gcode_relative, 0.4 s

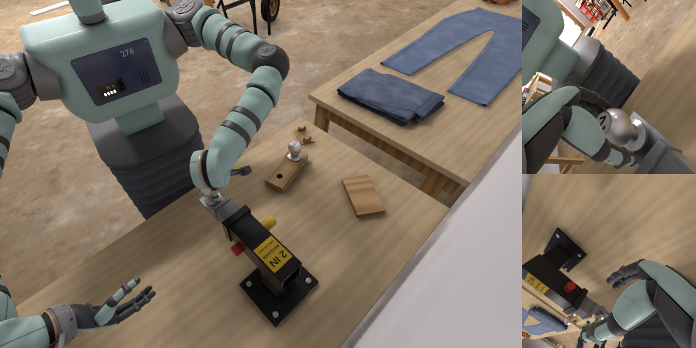R 565 -170 230, -14 99 0, -8 -1 -100, 70, tips 13 -2 104, 18 80 106, 3 81 105. L 384 54 172, 0 -4 -100, 100 -4 1, 66, tips 12 0 105, 18 -79 106, 3 -79 105. Base. Camera 844 -60 765, -55 33 -77, 56 83 -4

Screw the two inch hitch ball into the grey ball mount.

T1 G91 G1 X0.7 Y-0.3 Z-0.3 A0.0 B0.0 C0.0 S70.2
T2 G91 G1 X-23.9 Y-12.7 Z0.0 A2.0 B0.1 C5.5 S69.0
